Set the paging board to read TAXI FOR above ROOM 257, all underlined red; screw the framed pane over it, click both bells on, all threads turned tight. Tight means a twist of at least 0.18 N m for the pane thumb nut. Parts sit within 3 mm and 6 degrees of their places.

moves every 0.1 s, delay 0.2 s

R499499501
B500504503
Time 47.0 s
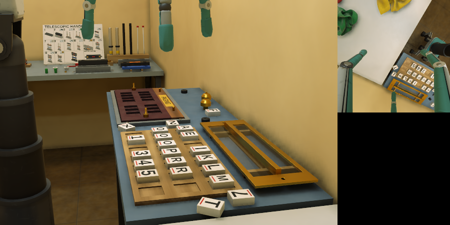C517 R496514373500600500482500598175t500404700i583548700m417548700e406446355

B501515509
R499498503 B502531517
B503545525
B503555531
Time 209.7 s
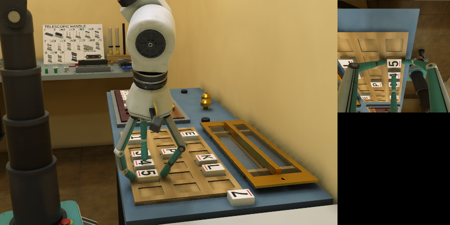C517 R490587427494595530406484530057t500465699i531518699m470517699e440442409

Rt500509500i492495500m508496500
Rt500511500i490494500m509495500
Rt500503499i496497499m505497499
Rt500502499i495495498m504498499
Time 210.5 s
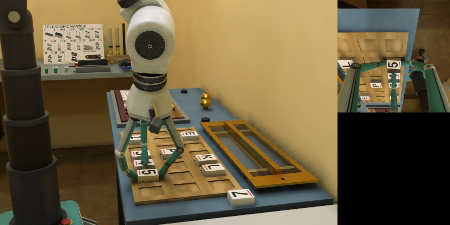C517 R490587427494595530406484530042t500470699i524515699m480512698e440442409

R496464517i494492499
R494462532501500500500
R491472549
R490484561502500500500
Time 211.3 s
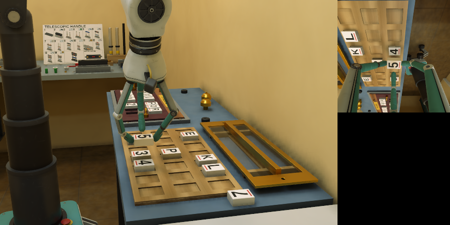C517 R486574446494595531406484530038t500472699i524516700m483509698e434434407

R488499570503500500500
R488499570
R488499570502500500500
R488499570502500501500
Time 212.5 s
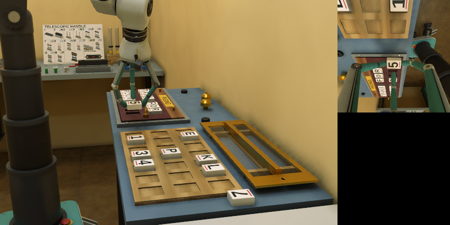C517 R475574516492592538406481528039t500471699i525515700m483509698e453458417

R490511555
R492521541501501500500
R495525523
R497521511
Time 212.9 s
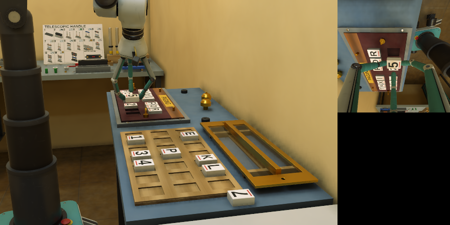C517 R472575538492592539406480528039t500471699i525515700m483509698e463473428

R498513503501500499500
hold
R499501500
hold
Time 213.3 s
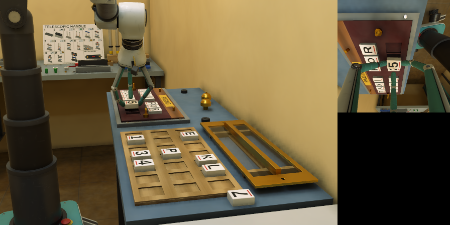C517 R470583544492591540406479528039t500471699i525515700m483509698e464480433

hold
R500500498499499500500
R500501496499498500500
hold
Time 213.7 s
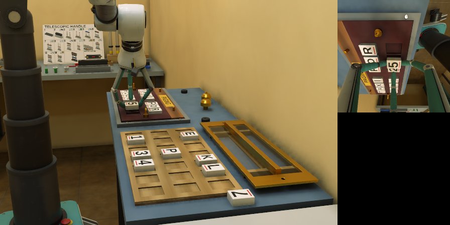C517 R470583544492591540406480528039t500471699i525515700m483509698e464480433

R500501498500498500500
R499502500
R499503500
R499503500
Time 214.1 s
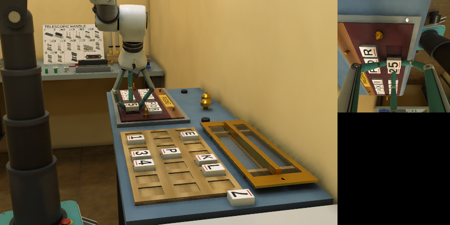C517 R471584543491591540406480526039t500471699i525515700m483509698e464479432

R499503499
hold
hold
hold
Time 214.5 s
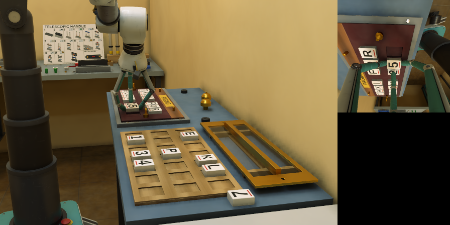C517 R471585542491591540406480526038t500472699i525516700m483509698e464480433

Rt500503500i497496499
Rt500499500i500500501
Ri501500500m499501500
Rt500498500i502500500m498501500
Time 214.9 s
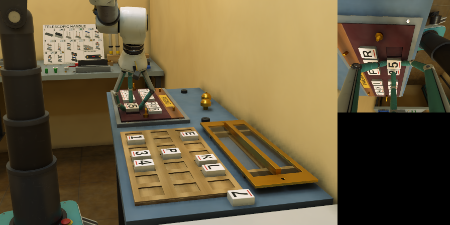C517 R471585542491591540406480526039t500472699i524516700m483509698e464480433

Rt500498500i503500500m497502500
Rt500496500i503501500m497502500
Rt500495500i504501500
Ri505501500
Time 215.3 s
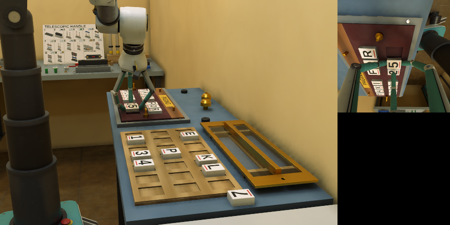C517 R471585542491591540406480526042t500470699i525517700m480511698e464480432

Rt500496500
Ri504501500
Rt500494501i506501501m493504501
Rt500494501i506501500m492505501
R499494500t500493501i507501500m493504501
R500484499i506500501
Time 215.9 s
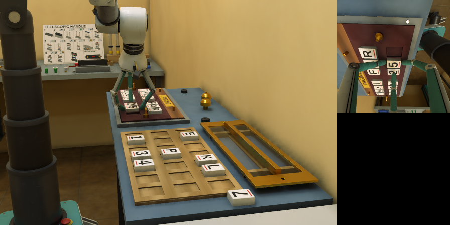C517 R471585542491591540406480526049t500466698i528518699m477513698e464480432

R503475491500506500500t500499501i501499501m498501501
R508472476500517500500t500505500i494498500m504498500
R514478459499529500500t500502500i497500500m499501501
R518487446499537500500t500502500i497499500m501500500
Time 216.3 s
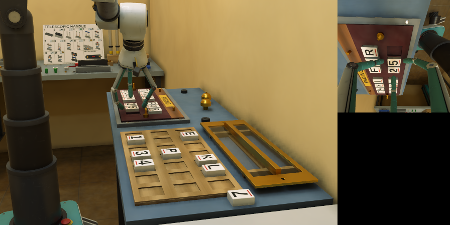C517 R471581541492591540406480527062t500460700i535518700m471517699e464477431

R522494439499542500500t500501500m497502500
R524498436499544500500t500502500
R524499436498544500500
R525498437498544500500i501501500
